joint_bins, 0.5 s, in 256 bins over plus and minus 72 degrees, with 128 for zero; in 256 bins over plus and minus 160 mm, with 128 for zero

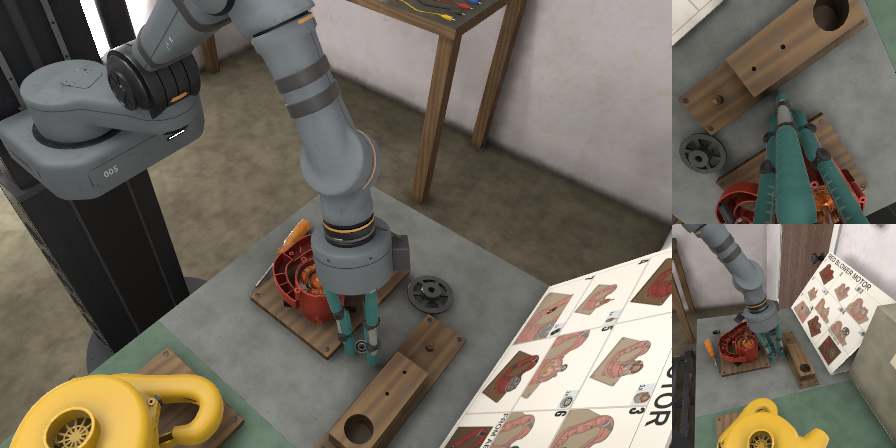R joints -28 28 37 111 -26 20 6, 629 46 18, 26 -10 -96, 13 -98 14, 27. Torso joints 746. Camera 825 -267 670, -43 53 -73, 77 64 2

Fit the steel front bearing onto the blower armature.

133 121 115 130 135 140 114 45 128
